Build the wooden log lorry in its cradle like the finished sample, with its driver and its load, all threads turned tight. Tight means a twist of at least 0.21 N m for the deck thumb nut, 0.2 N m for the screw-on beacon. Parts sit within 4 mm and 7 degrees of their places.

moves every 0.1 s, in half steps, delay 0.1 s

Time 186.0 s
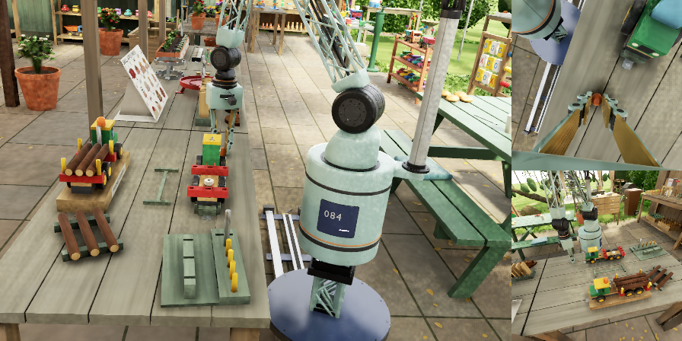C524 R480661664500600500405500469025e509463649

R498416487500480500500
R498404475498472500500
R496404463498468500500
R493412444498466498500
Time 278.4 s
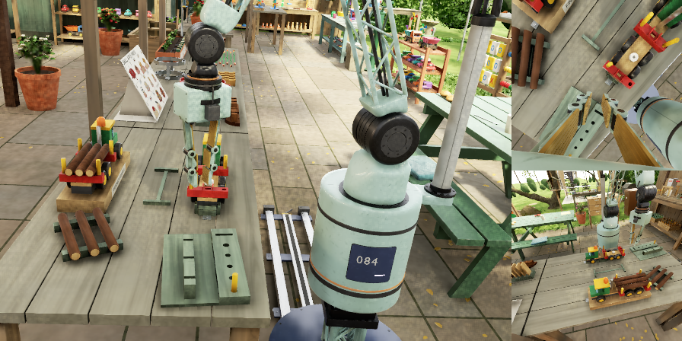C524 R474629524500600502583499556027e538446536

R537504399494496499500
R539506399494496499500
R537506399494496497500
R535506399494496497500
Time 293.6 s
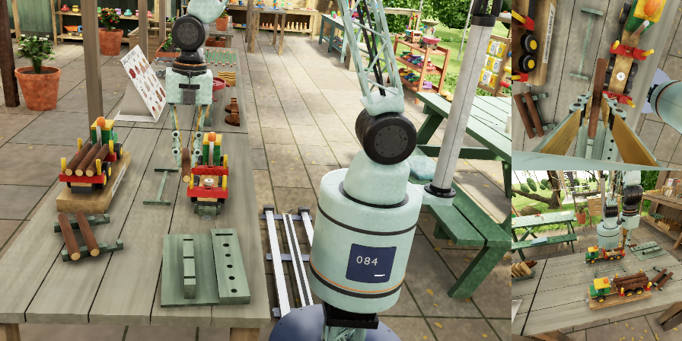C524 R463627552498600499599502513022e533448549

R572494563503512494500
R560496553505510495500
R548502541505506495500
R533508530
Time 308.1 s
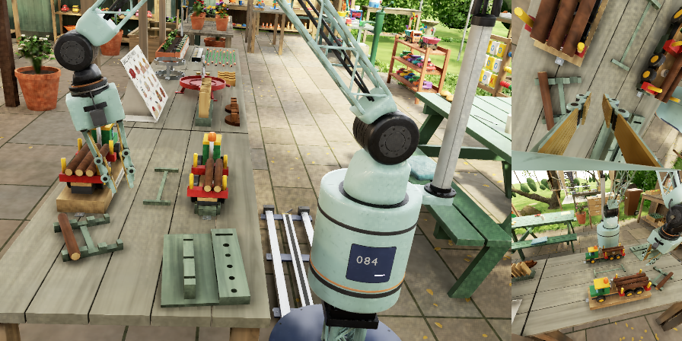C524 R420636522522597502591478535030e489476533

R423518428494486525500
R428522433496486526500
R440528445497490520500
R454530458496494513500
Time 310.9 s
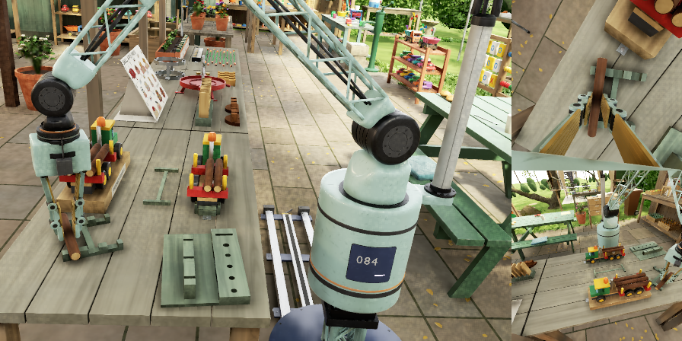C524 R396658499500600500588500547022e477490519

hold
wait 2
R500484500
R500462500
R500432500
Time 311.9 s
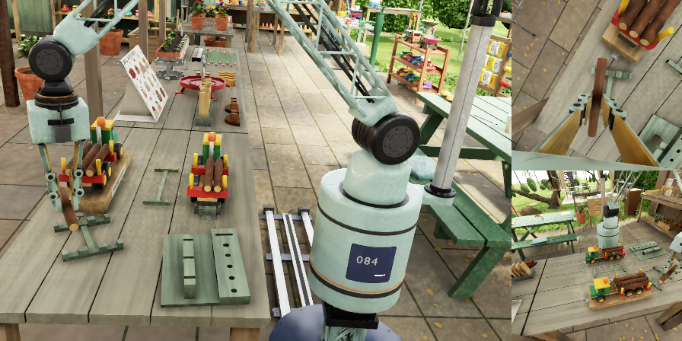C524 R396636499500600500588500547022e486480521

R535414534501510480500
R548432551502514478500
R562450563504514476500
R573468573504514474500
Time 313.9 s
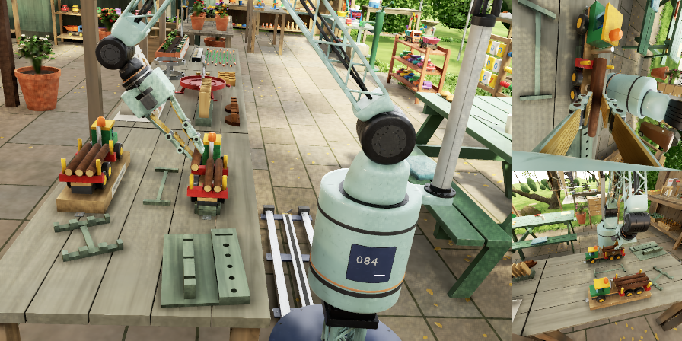C524 R465627567562578502578438503022e491473557

R507516509
R503512505
R502510502
hold
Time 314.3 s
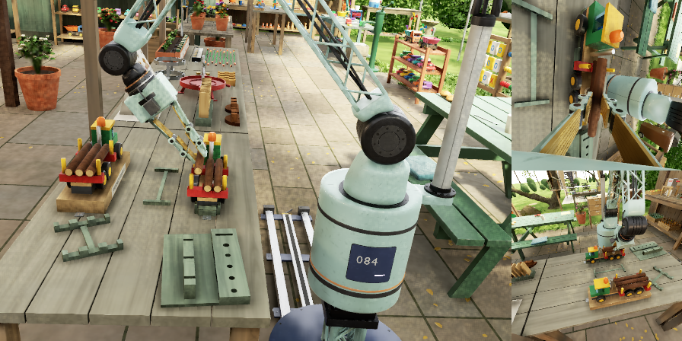C524 R466630568563578503578437502022e489475558

hold
hold
R500514500
R498528500498498500500
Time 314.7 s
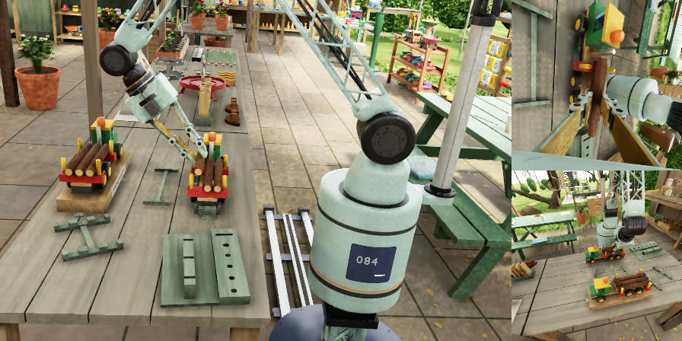C524 R466631568563578503578437502022e489475558

R498532500
R498530500
R500530500
R500528500
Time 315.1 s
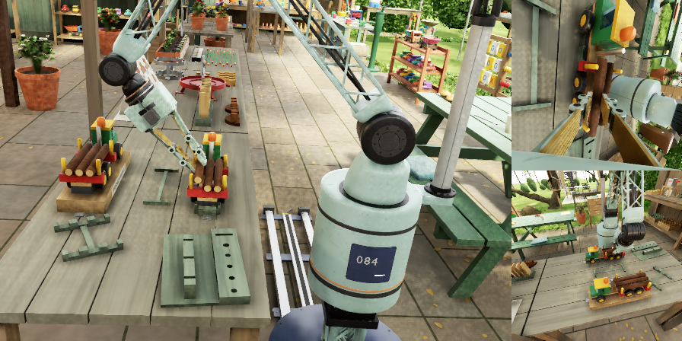C524 R466638568563577503577437503022e485479559

R500524500
R500520500
R500512500
hold
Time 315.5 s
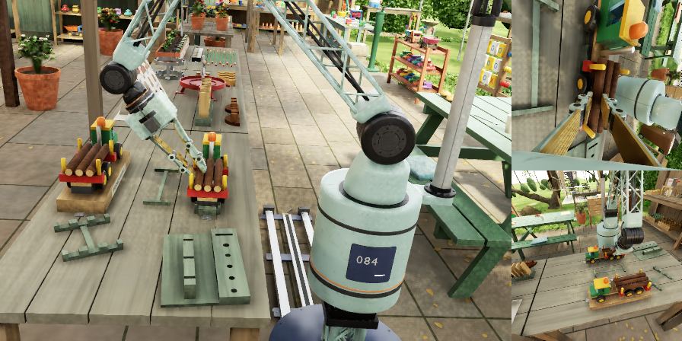C524 R466643568563577503577437503022e482482559

hold
R500500500500500500510
R500500500500500500508
hold
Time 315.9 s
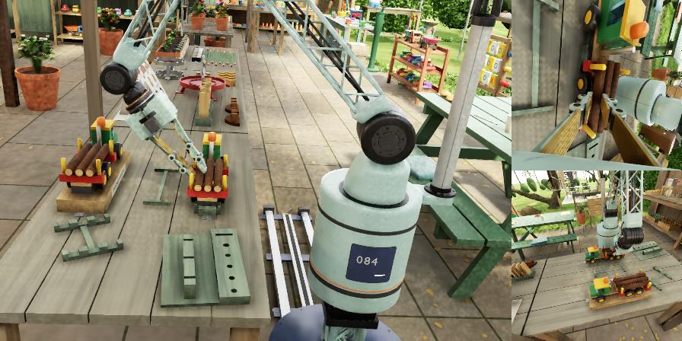C524 R466643568563578503578437503026e482482559

hold
R496496499
R488486500
R482476499
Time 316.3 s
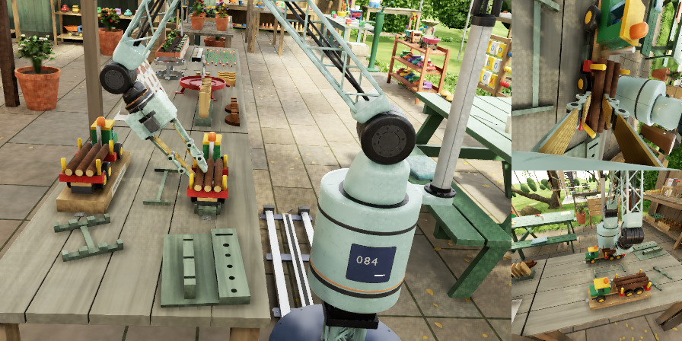C524 R465642568563578503578437503030e482482559

R482472499
R488470500501500504540
R494464501500500512540
R498454500498500522540
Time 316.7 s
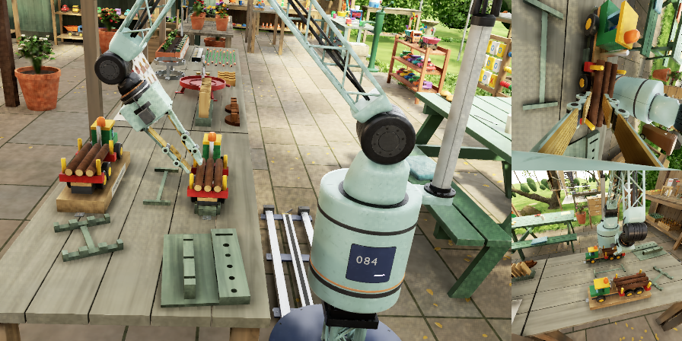C524 R462636568561579503579439503030e484479559

R498448500499500532540
R498444500498500536540
R498444500498500538540
R496448499498500536539
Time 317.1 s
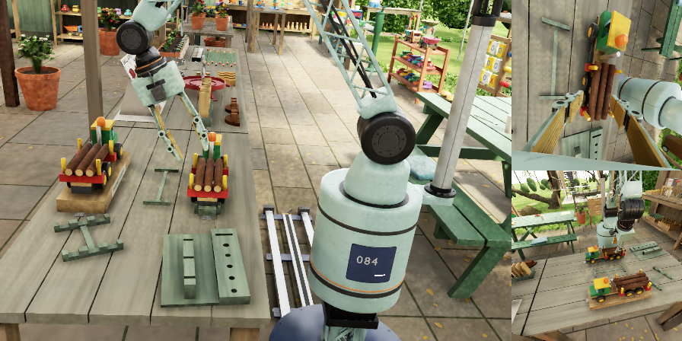C524 R461623568537593502593463504085e511459558

R496450499498500534500
R494458501499500528500
R496464501498502524500
R496470499499502520500
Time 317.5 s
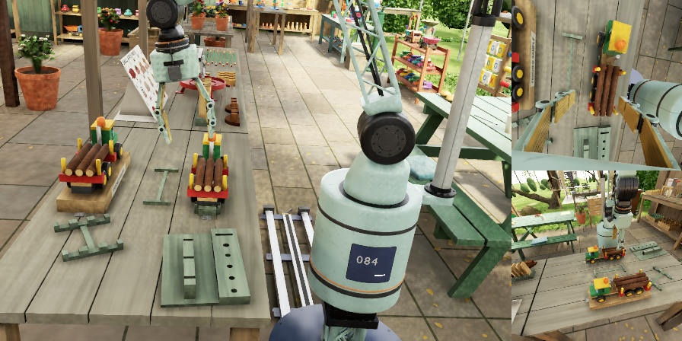C524 R460615568517598501598483504109e528450556

R496474499499500516500
R494480499500500512500
R496482501500500510500
R496484499498500510500
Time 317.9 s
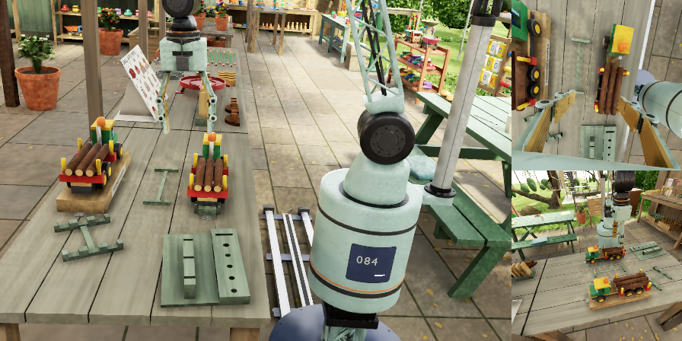C524 R459609568505600500600495504109e540445556

R496486499499500508500
R494486501
R496486499500500502500
R496490499
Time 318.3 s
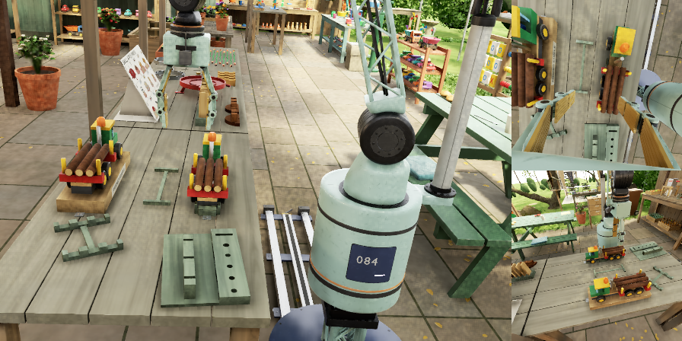C524 R458606568501600500600499504109e545443555

R494490499
R494496499
R496504499
R498508500
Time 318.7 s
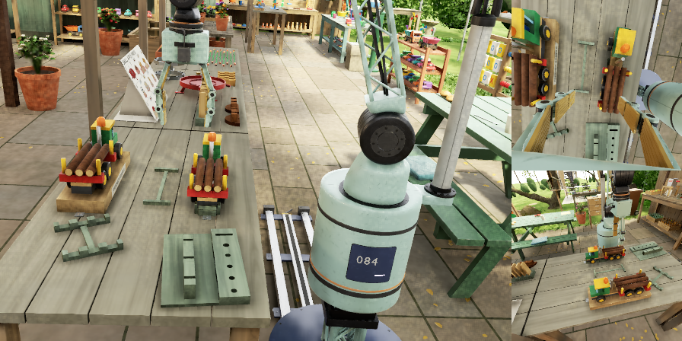C524 R457604568500600500600500504109e546443555

R500508500
R500506500
hold
hold
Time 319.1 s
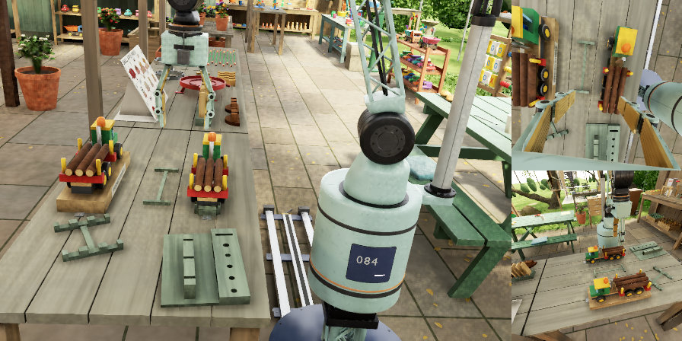C524 R457606568500600500600500504109e545444555

hold
hold
hold
hold
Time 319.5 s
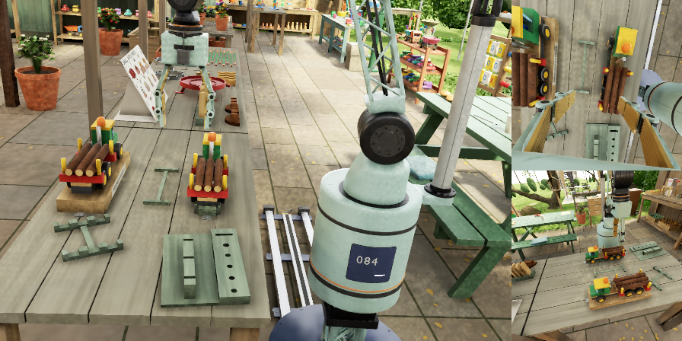C524 R457606568500600500600500504109e545444555

hold
hold
hold
hold
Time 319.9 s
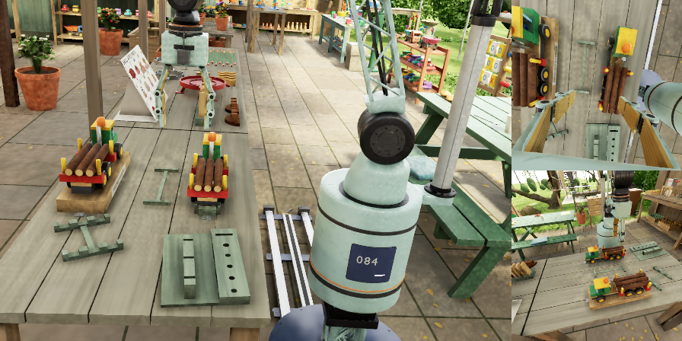C524 R457606568500600500600500504109e545444555

done
